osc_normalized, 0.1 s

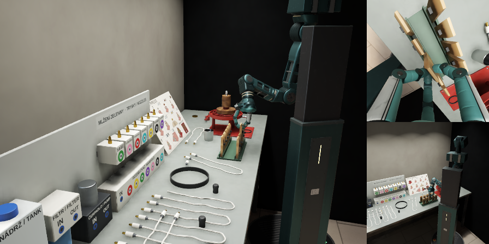R 28 334 142, 7 12 -99, 100 1 7, 5, tips 0 -7 147, 17 10 151, -5 3 151. Base. Camera -1422 967 637, 94 -20 -29, -21 -98 -1

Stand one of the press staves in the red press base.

[0.000, 0.000, 0.057, 0.000, 0.000, 0.000, 0.93, 0.000, 0.000, 0.000, 0.000, 0.000, 0.000, 0.000, 0.000, 0.000, 0.000, 0.000, 0.000]
